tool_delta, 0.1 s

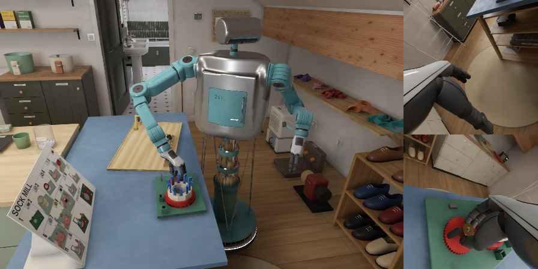R -106 739 1015, 0 100 0, 81 0 -59, 25, tips 13 26 124, 23 67 125, 6 67 125. L 455 704 1094, 2 99 15, 29 -14 94, 96, tips 15 12 123, 21 -106 124, 4 -106 125. Base. Camera 794, 1 45 89, 100 -1 0

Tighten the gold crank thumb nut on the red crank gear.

R500501500500499460499t500501500i500500500m500499500 L500500500 B500500500
